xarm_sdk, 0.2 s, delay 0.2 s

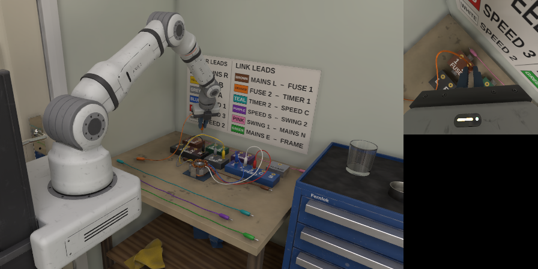R 773 120 109, 31 34 -89, 77 -64 3, 11. Base. Camera -376 -642 602, 78 52 -36, 56 -82 3
arm.set_servo_cartesian([773.2, 119.7, 108.9, 178.2, -27.2, 51.3])
arm.set_gripper_position(84)
base.move(0.0, 0.0, 0.0)

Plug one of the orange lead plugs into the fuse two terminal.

arm.set_servo_cartesian([778.0, 124.4, 88.2, 180.9, -33.6, 47.4])
arm.set_gripper_position(0)
base.move(0.1, 0.0, 0.0)
